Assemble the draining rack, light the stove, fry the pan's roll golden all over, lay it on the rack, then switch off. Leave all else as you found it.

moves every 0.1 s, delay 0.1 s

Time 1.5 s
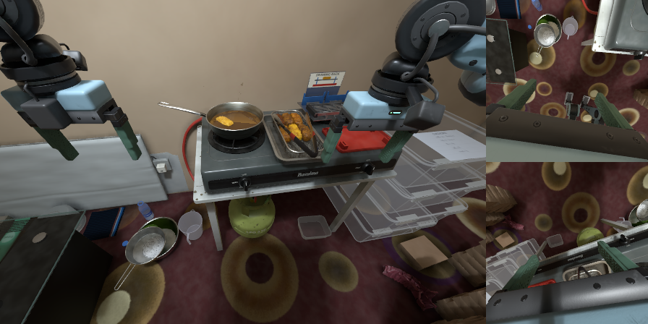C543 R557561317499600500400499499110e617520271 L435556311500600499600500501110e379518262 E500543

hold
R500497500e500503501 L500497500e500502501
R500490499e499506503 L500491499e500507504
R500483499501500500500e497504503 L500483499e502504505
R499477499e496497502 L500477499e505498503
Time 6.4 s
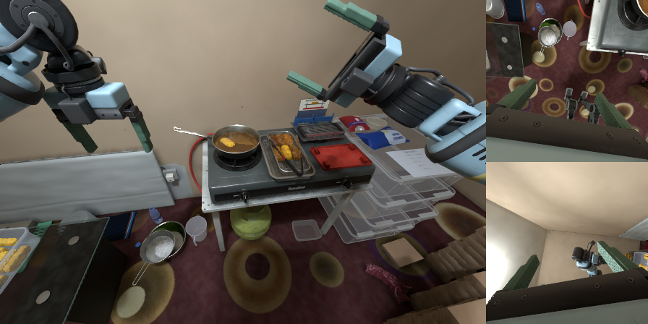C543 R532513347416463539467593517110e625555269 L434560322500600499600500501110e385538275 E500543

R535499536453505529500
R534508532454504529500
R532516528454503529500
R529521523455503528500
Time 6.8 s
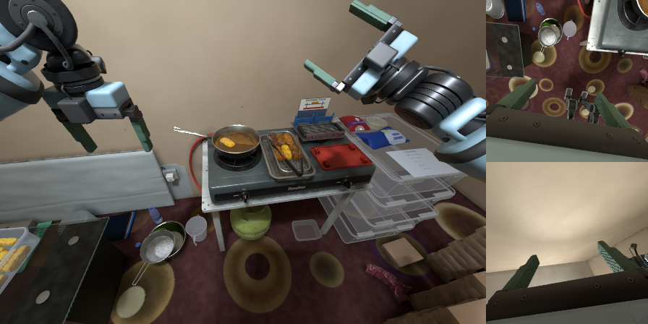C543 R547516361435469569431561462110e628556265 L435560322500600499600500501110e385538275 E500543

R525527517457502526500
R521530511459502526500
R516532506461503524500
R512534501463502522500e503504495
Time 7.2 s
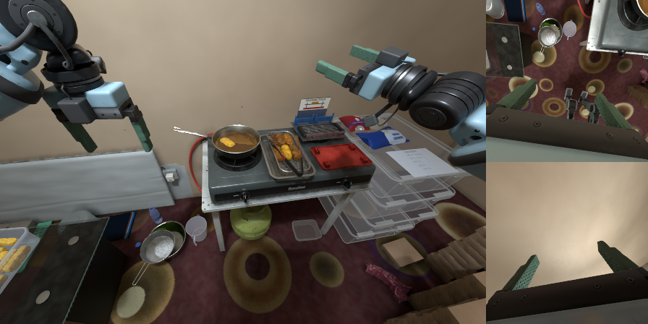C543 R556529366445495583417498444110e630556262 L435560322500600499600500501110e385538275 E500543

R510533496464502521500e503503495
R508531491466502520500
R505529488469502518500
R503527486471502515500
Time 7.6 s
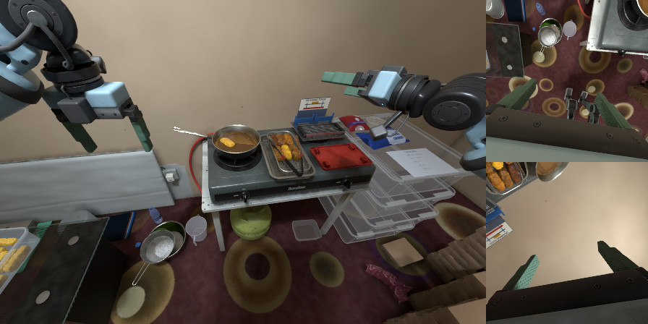C543 R560543363445521581424447461110e632557260 L435560322500600499600500501110e385538275 E500543

R502525485473502513500
R501521485476502512500
R501518485479502510500
R501515485481501508500
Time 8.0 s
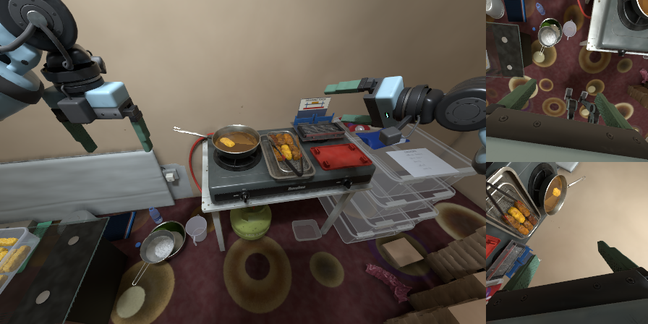C543 R560552356441539571436424488110e633556257 L435560322500600499600500501110e385538275 E500543

R500513486484501507500
R500510489487501506500
R500507491490501504500
R500505493493500503500
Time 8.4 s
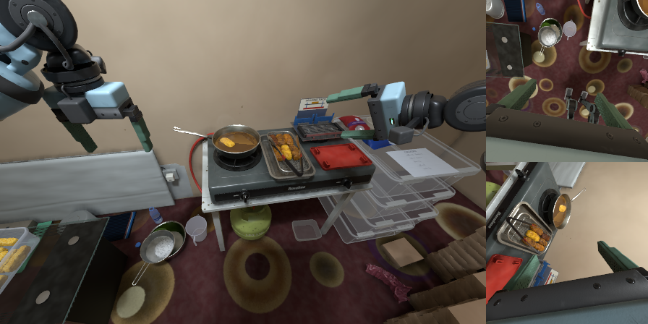C543 R560557351438547563443418506110e634556256 L435560322500600499600500501110e385538275 E500543

R500503496496500502500
hold
R500500500
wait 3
B502497502
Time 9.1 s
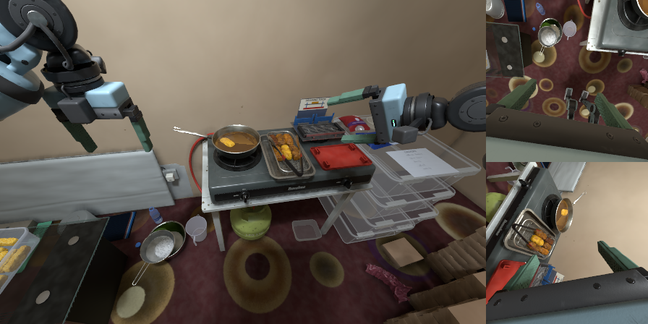C543 R560558350437548561445417509110e635556256 L435560322500600499600500501110e385538275 E500543

B504493505
B507490507
B510486509
B512483512
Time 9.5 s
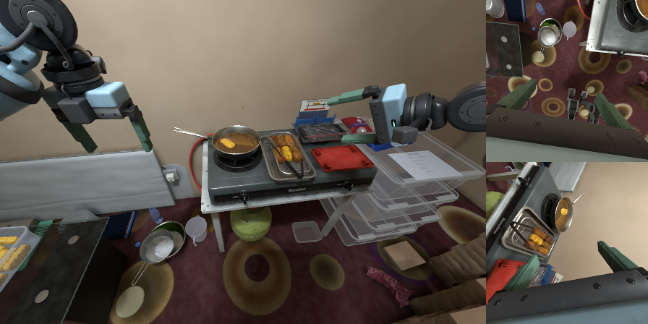C543 R560558350438548561444417508110e635556256 L435560322500600499600500501110e385538275 E500543

B514480514
B516477516
B518474518
B520471520
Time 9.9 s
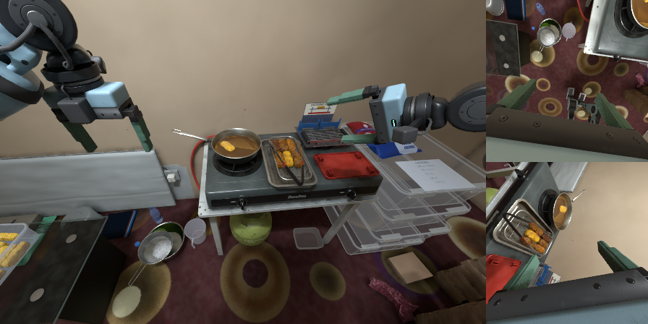C543 R560558350438548561444417508110e635556256 L435560322500600499600500501110e385538275 E500543

B522469522
B523467524
B524466524
B525464525
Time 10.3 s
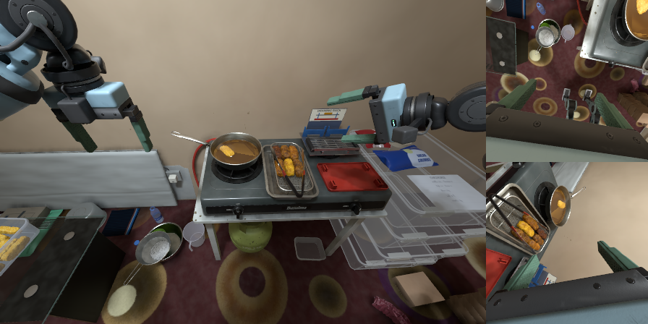C543 R560558350437548561444417509110e635556256 L435560322500600499600500501110e385538275 E500543

B526463526
B527463526
B527463526
B526462527
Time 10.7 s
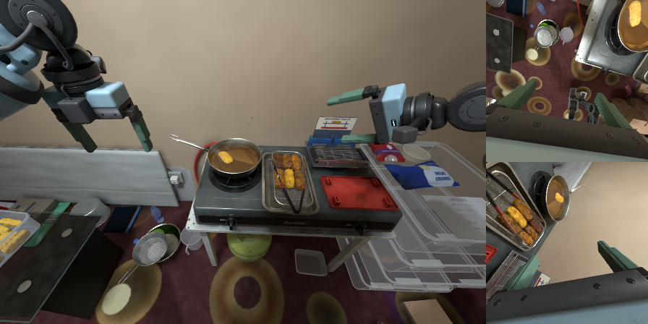C543 R560558350437548561444417509110e635556256 L435560322500600499600500501110e385538275 E500543

B526463526
B525464525
B524465524
B524467524
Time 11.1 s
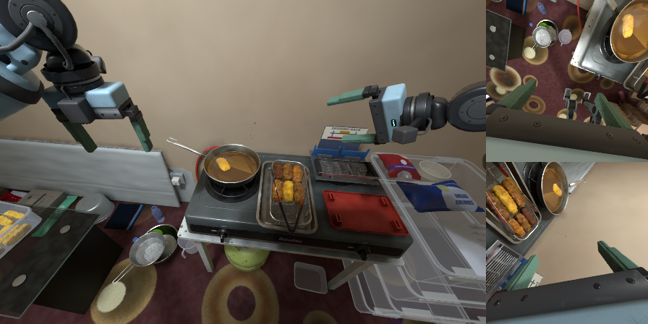C543 R560558350437548561444417509110e635556256 L435560322500600499600500501110e385538275 E500543

B522469522
B520471521
B519473519
B517476517
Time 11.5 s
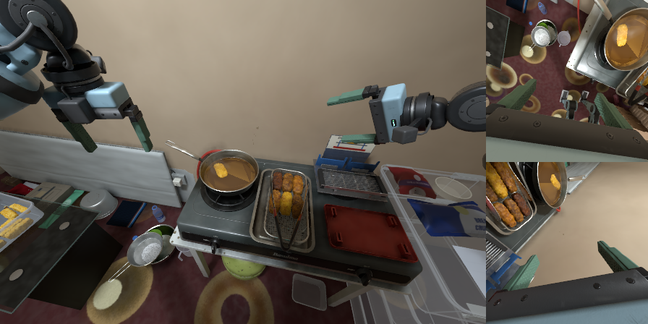C543 R560558350437548561444417508110e634556256 L434560322500600499600500501110e384538275 E500543

B515479515
B512482513
B510485510
B508488507
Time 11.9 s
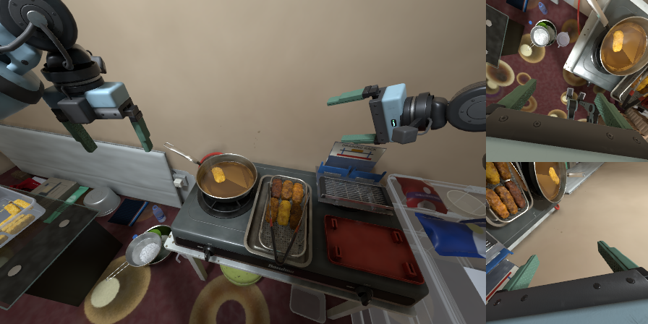C543 R560558350437548561444417509110e634556256 L434560322500600499600500501110e384538275 E500543

B505492505
B503496503
hold
hold
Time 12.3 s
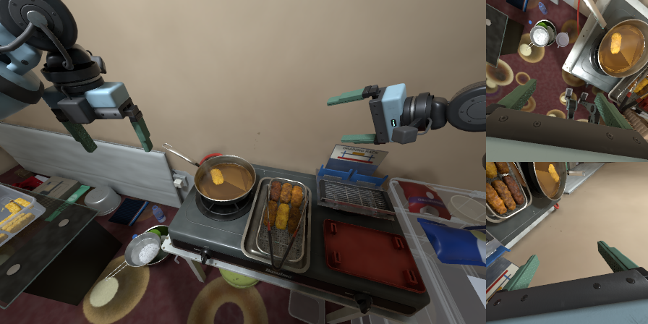C543 R560558350437548561444417508110e635556256 L434560322500600499600500501110e385538275 E500543

hold
hold
E498501
E481504
E453511
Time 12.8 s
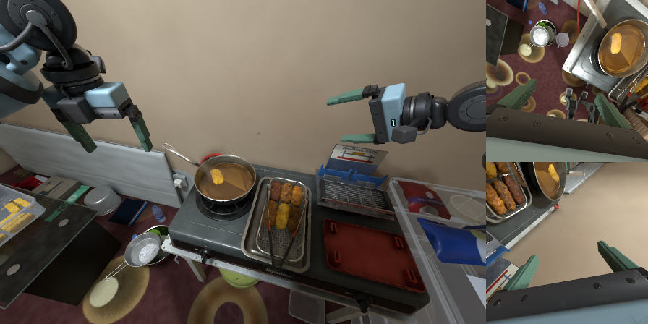C544 R558558351436548560444417507110e634556258 L433560321500600499600500503110e384538273 E498543

E426517
E415520
E428517
hold
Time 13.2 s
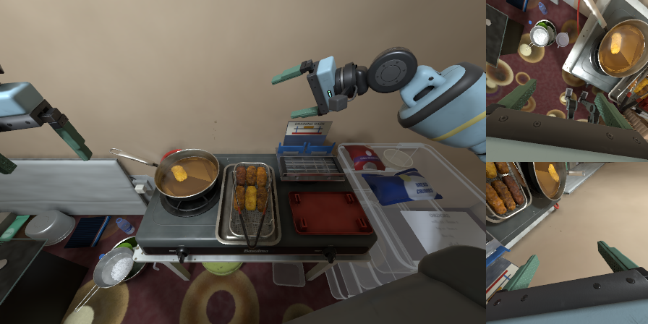C548 R517556364421548537445417489110e618555300 L407559296500600499594500534110e376537234 E480548

hold
hold
hold
hold
hold
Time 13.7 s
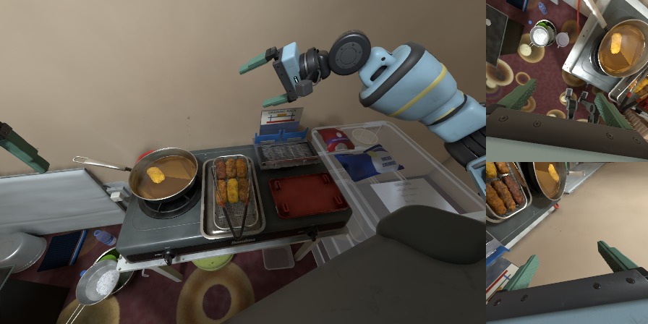C549 R507556365418548531446417486110e613554308 L403558289500600499591500541110e376536226 E476549

hold
R505504501497501500500 L501506496498500499500e498499496
R512508502492503500484 L501513490496499498494e496495491
R521514504486505500500 L502522483493498497500e494497487
R530520505481507499468 L504531476489497496491e493498484
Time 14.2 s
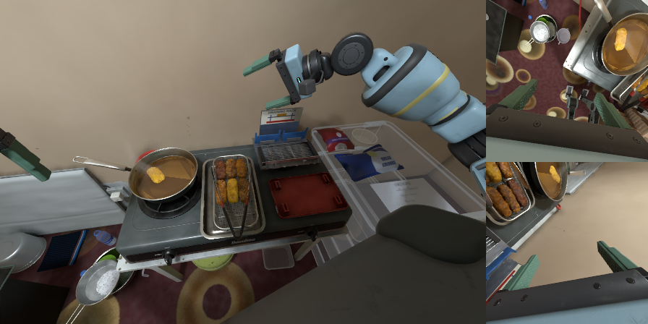C549 R513559366419552529445416498095e615554306 L404564285503600493591500542104e375535222 E476549

R538527506476510498500 L507539469486496495500e492496480
R543528507474512498481 L509542464485495493495e492499479
R545531507473513497500 L512544460485494492500e493510482
R545531507472513497482 L516543459485493491493e493519481
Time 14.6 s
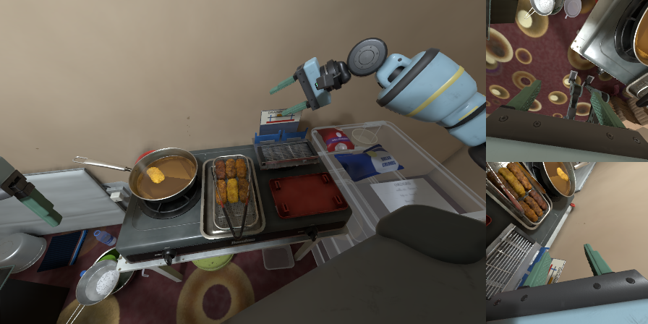C549 R531571369425564520446425538061e621553302 L408582270514595472587501549093e371536214 E476549

R545531507473514496500 L520539460485492490500e494521482
R545531508474515495483 L523537459485490489494e495521481
R544530509475516494500 L528534459486488488500e495521477
R541529510475517493492 L532531461487486486493e496519476
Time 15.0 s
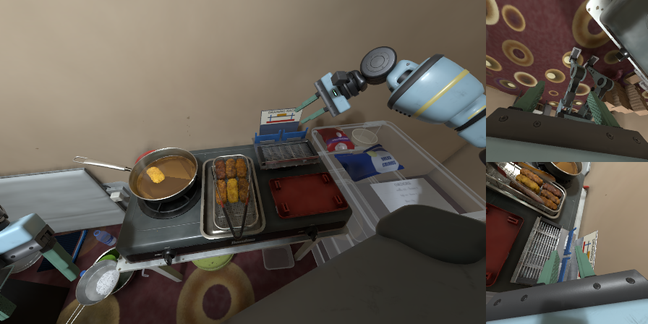C549 R550585372433574508456451575030e623553300 L418598252534583456579500561080e369545206 E476549

R534528516476518492500 L537527464487482485500e497518475
R524526522478517491500 L540524469488478485493e498516473
R514522527480516491500 L542520476489474485500
R505517528483514492500 L542517483489471486494
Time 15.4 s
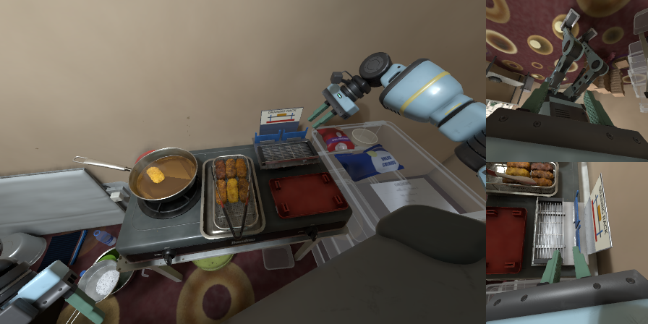C549 R562596381443582497475486596023e612555308 L436609238566563459555498584066e368553194 E476549

R499511523489510494500 L539514492490468487500
R498507516494506496500 L534512500490466488494
R499503508497503497500 L525510508491465491500
L517510514492464493496
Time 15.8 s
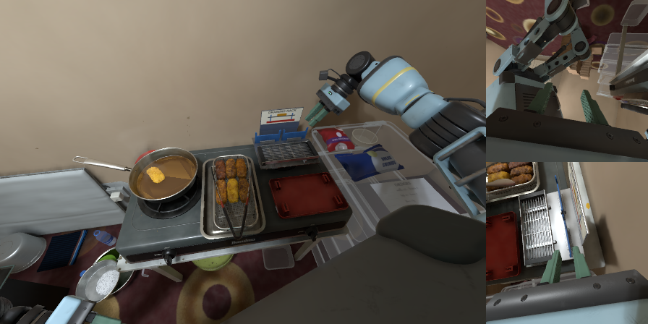C549 R562600388447585492485500599023e599554316 L451614237588546490508507599054e369557182 E476549

R499500501 L507512518492463495500
L498514520492463498495
L488516520493463500500
L480518519493463502497
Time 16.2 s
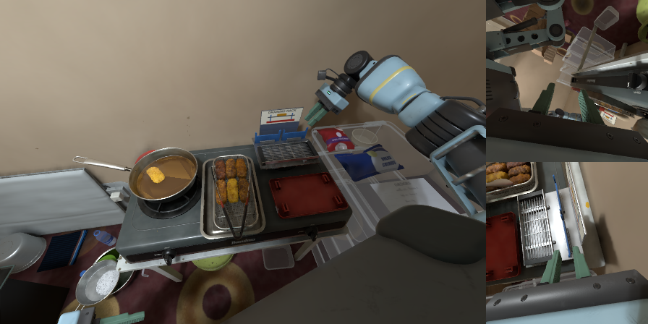C549 R562600388448585492485500599023e599554316 L451620245584544534455520587045e371556171 E476549

L473520515493464503500
L469519511494466504496
L472516506495474505500
L478511502496483504500
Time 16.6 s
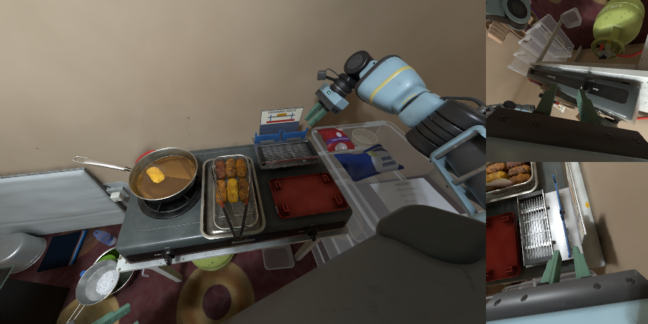C549 R562600388448585492485500599023e599554316 L439629250557553563419523554038e372554164 E476549

L482508500497487504500
L483507499498488504500e504501490
L483507499498488503500e504502491
L479509497497486504497e502498493
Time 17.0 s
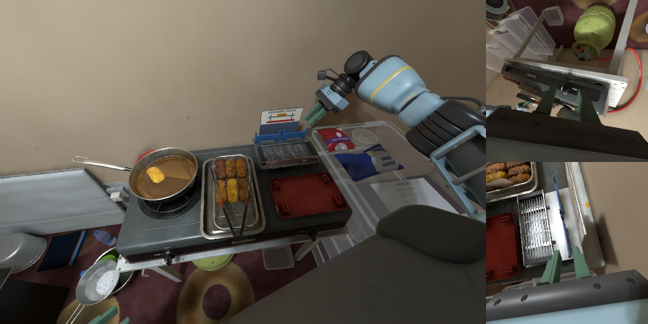C549 R562600388448585492485500599023e599554316 L431632249542558570409521537038e373554161 E476549

L467511493496479507500
L453515487495471510496
L450516482494471511500
L455513482494475510500
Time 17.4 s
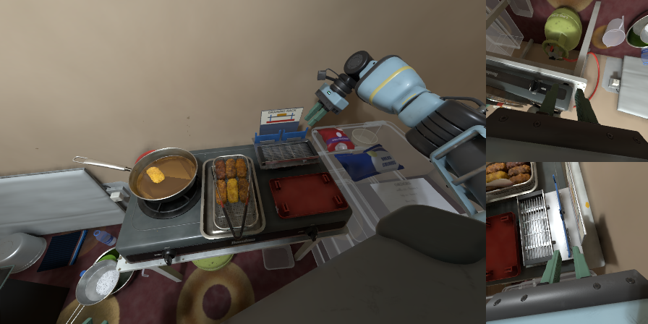C549 R562600388448585492485500599023e599554316 L413638244506567574400509500032e374551158 E476549

L466509485496481508500
L478506490497487506500
L489503495498493503500
hold
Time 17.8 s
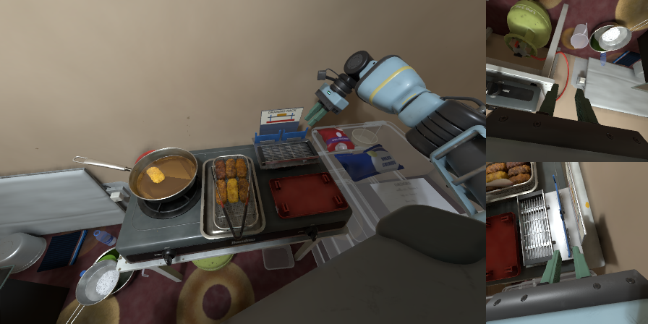C549 R562600388448585492485500599023e599554316 L403641239485570570402500478032e374551158 E476549

hold
hold
R499503500
R497507500
R495512499
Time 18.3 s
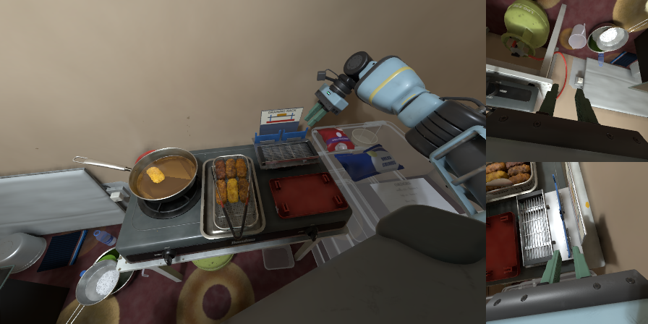C549 R561601388448585492485500599023e598554316 L403641239484570570402500478032e374551158 E476549

R493515499
R491518499
R490519499
R491517498
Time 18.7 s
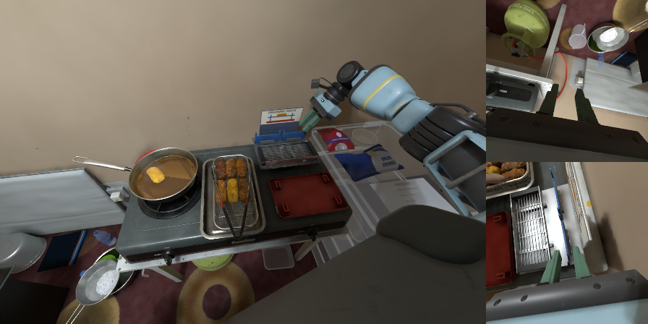C549 R558609388448585492485500599023e597558316 L403641239484570570402500478032e374551158 E476549

R492513499
R495509499
R496506499
R498502500
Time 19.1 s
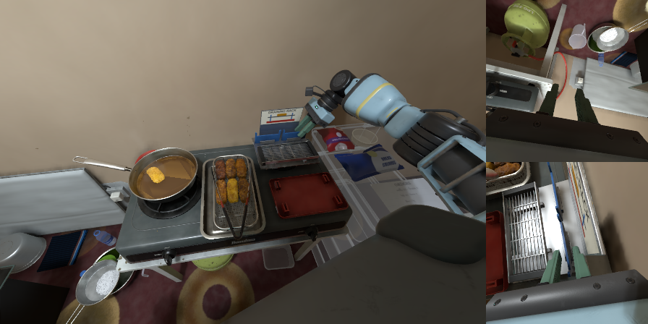C549 R555613387448585492485500599023e596560316 L403641239484570570402500478032e374551158 E476549

hold
hold
R500500500500500501478
hold
hold
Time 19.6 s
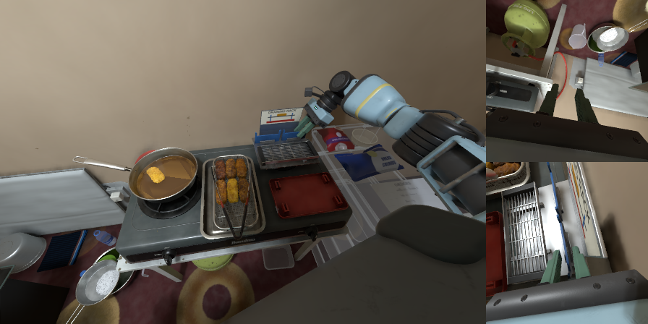C549 R555613387447584492485500599008e596560316 L403641239484570570402500478032e374551158 E476549

hold
hold
hold
R500497500
R500492499
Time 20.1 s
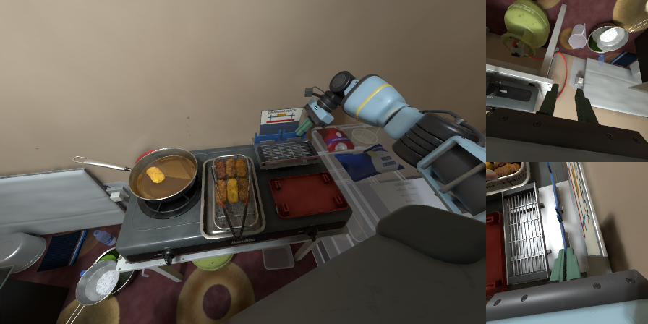C549 R555613387447584492485500599003e596560316 L403641239484570570402500478032e374551158 E476549

R501486496500499499500
R502482491500497499500
R503481482500491500500
R504482474500485500500e518491493
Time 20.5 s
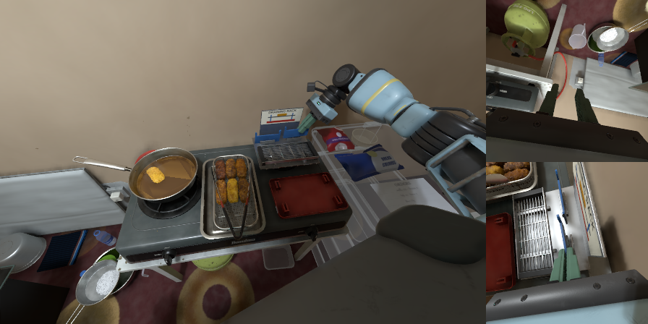C549 R556606383449585489478500598003e601558314 L403641239485570570402500478032e374551158 E476549

R505486466499479500500
R507490461499473500500
R510496460499469500500
R513498462499467500500
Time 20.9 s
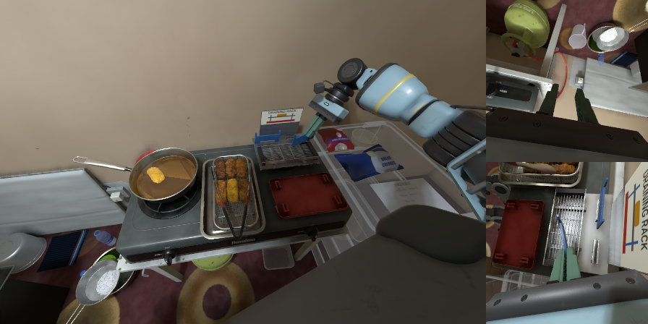C549 R559602367457585471443500582003e608556311 L403641239485570570402500478032e374551158 E476549

R517501463499466500500
R520503464499466501500
R520504465499467501500
R520504466499468500500e513496492
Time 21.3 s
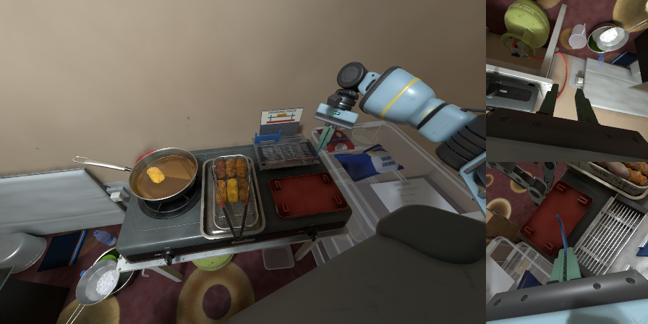C549 R566602351476585453411499545003e613556308 L403641239485570570402500478032e374551158 E476549

R517507467500468499500
R513509469500470500500
R508513473499475500500
R505515478499480500500
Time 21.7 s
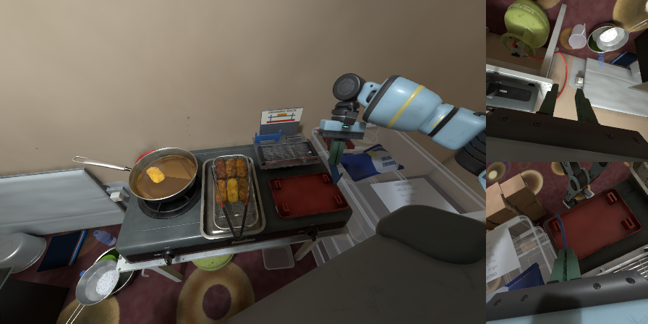C549 R573606338499585448400500502003e618556304 L403640239484570570402500478032e374551158 E476549

R502515484500485500500
R500513490500490500500
R500510495500495500500
R500506498
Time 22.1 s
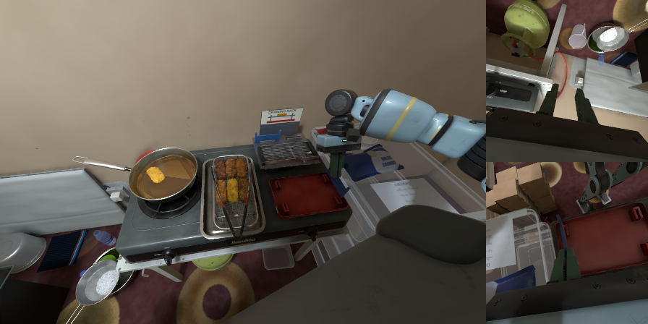C549 R573612333508585448401500485003e618557303 L403640239484570570402500478032e374551158 E476549

R500503500
R500501501500500500500
hold
hold
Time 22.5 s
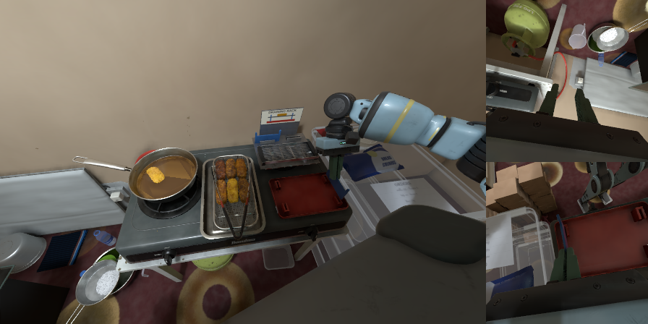C549 R573613333508585448401500485003e618557303 L403640239484570570402500478032e374551158 E476549

hold
R499500500
R499501499
R499503499499500500500
R500503499
R500503499
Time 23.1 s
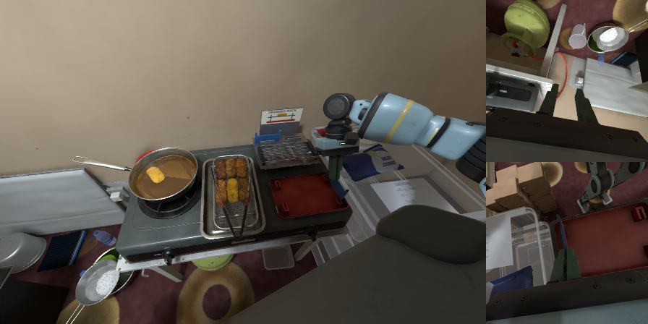C549 R573614332508585448401500485003e618558303 L403640239484570570402500478032e374551158 E476549

R500504499500499500500
R500506500
R500508500
R500509500
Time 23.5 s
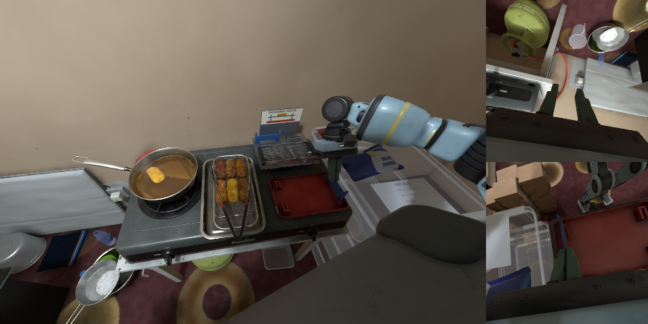C549 R573616332508585448401500484003e618559303 L403640239484570570402500478032e374551158 E476549

R500509500
R500507500
R500505500
R500504500
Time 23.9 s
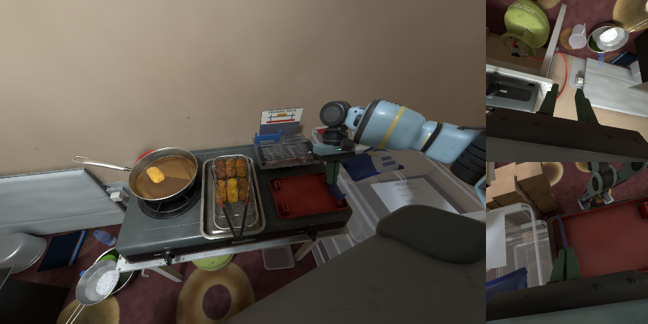C549 R573619332508585448401500484003e617560303 L403640239484570570402500478032e374551158 E476549

hold
hold
hold
R500501500500500500512
R500499501
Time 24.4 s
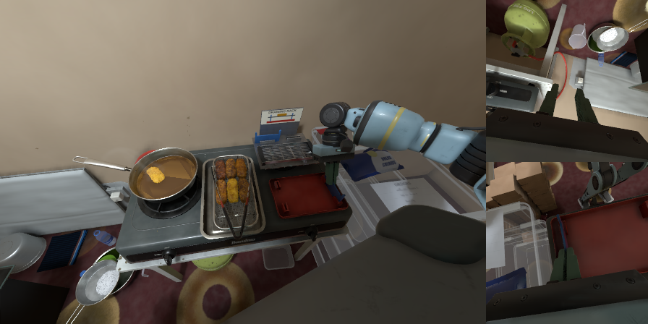C549 R573620332508585448401500484005e617560303 L403640239484570570402500478032e374551158 E476549

R499496502499500500516
R499488506
R497480510500499500503
R491475514502496501500e491489510
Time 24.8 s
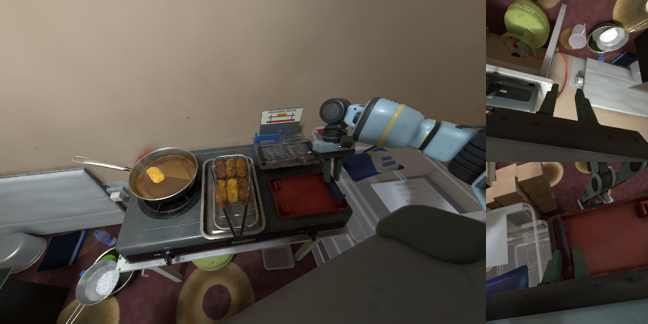C549 R572615335509585447401500484024e616559305 L403640239484570570402500478032e374551158 E476549

R484474516503491502500e485485515
R476478518503485502500e478482519
R468483520504480502500e470481522
R461487521505476503500e464480523
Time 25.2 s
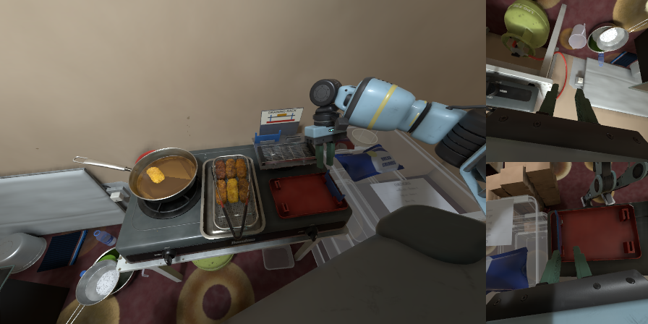C549 R562605343516587454407498463024e606552313 L403641239484570570402500478032e374551158 E476549

R457489521505473503500e458478523
R456490521504471502500e455476520
R456490522504471501497e452475517
R456490522503471500500e448481514
